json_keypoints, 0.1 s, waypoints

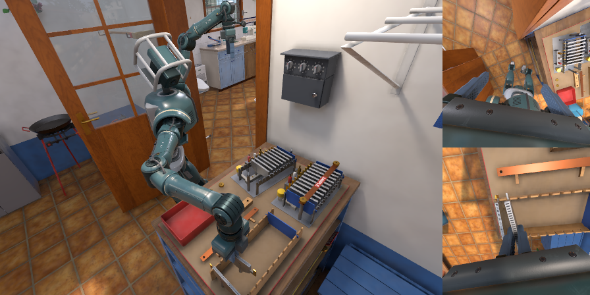R 220 -760 1064, 0 -1 -100, 74 67 -1, 8. L 396 131 1448, 0 0 -100, 0 -100 0, 110. Base. Camera 193 -1086 1683, 7 82 -57, 99 -14 -9
{"right": {"points": [219.6, -759.1, 1184.3, 209.4, -769.5, 1064.3, 230.1, -750.7, 1064.2]}, "left": {"points": [395.5, 130.8, 1568.0, 395.6, 65.7, 1448.0, 395.5, 195.7, 1447.9]}, "base": [0.0, 0.0, 0.000]}

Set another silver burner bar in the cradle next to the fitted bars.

{"right": {"points": [237.9, -716.8, 1198.8, 233.1, -726.2, 1078.9, 243.5, -709.1, 1078.8]}, "left": {"points": [395.5, 131.2, 1567.9, 395.7, 66.0, 1448.0, 395.5, 196.0, 1447.8]}, "base": [-0.6, 0.0, 0.000]}
